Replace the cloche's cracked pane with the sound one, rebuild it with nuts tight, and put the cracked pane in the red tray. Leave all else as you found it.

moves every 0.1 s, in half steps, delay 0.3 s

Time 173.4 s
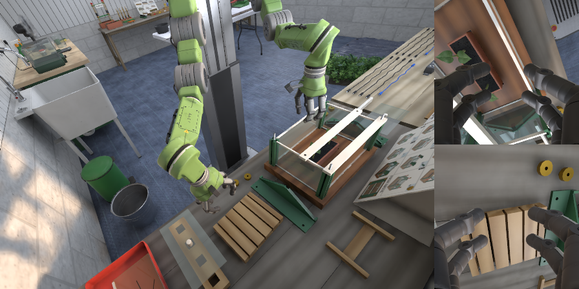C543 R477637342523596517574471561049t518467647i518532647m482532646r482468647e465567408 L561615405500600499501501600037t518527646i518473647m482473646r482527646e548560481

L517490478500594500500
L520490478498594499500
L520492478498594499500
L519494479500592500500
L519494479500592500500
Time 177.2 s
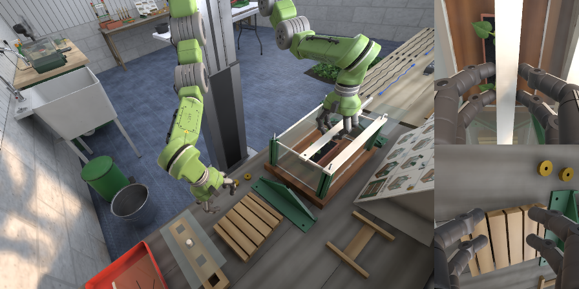C543 R477637342523596517574471561049t518467647i518532647m482532646r482468647e465567408 L576621385500600500561500421023t518519647i518480646m482480647r482518647e556562460

L500484503
L500476503m500531484
Re500498497 L497472508e500502500
L488468518
L477466533
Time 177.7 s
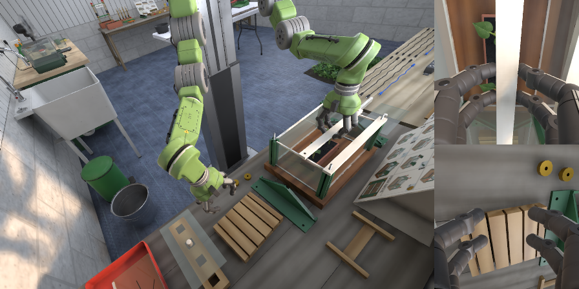C543 R477637342523596517574471561049t518467647i518532647m482532646r482468647e465567408 L576619386500600500561500421018t518517646i518483646m482483646r482517646e556561460

L463458553
L451456568
L446464575
L447482573
L457506560
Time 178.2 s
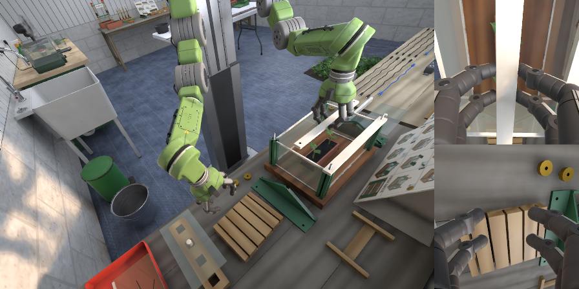C543 R477637342523596518574471561049t518467647i518532647m482532646r482468647e465567408 L570610393500600499561499421018t518517646i518483646m482483646r482517646e552564470

L468522544
L480522528
L488514518
L494506511
L498502506
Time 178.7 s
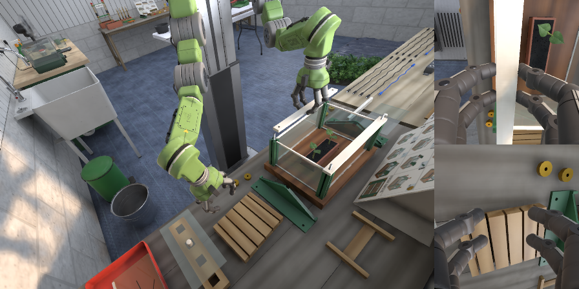C543 R477637343523596517574471561049t518467647i518532647m482532646r482468647e465567408 L559610408500600499561500421018t518517646i518483646m482483646r482517646e547567483

hold
hold
hold
hold
hold
L496500502501498498500
